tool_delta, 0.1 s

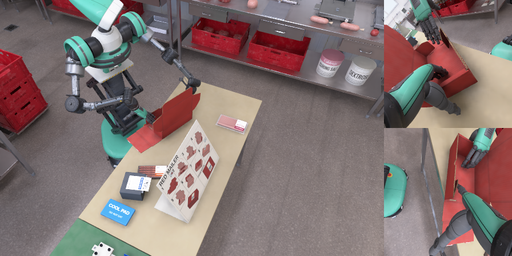R -320 1252 1106, -36 93 -12, 88 38 28, 96, tips 22 -31 114, 27 149 89, 4 153 103, -18 146 97, -38 124 85. L -57 1301 1238, 1 100 2, 71 -2 71, 95, tips 15 8 124, 21 -101 125, 4 -102 125, -12 -102 122, -28 -101 104. Base. Camera 2119, 1 77 64, 100 -1 0

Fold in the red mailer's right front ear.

R502510498500496490500t500500500i503495506m500503496r500501498l499502498 L501500520493503500501t500500501i500500500m497490501r500500500l500500500 B500500500
